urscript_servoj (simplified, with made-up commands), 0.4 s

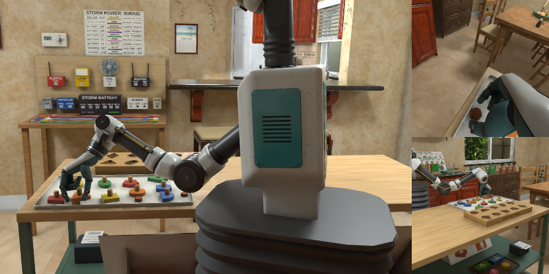R joints 46 -1 77 35 -92 -15, 618 -99 32, -20 32 -93, 85 53 0, 18, tips 15 24 124, 15 70 125, 6 43 74, -10 40 66, -21 39 59. Torso joints 283. Base. Camera -95 854 461, 30 -93 -21, -95 -31 2
servoj([0.8100, -0.0099, 1.3378, 0.6044, -1.6047, -0.2595])
rq_move(207)
set_thumb([0.015, 0.024, 0.124])
set_index([0.015, 0.070, 0.125])
set_middle([0.006, 0.043, 0.074])
set_ring([-0.010, 0.040, 0.066])
set_little([-0.021, 0.039, 0.059])
set_torso([0.283])
set_base([0.000, 0.000, 0.0000])

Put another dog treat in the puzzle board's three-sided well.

servoj([0.7938, -0.0106, 1.3189, 0.6026, -1.5744, -0.2791])
rq_move(225)
set_thumb([0.016, 0.028, 0.124])
set_index([0.015, 0.065, 0.125])
set_middle([0.006, 0.044, 0.074])
set_ring([-0.010, 0.041, 0.066])
set_base([0.000, 0.000, -0.0002])
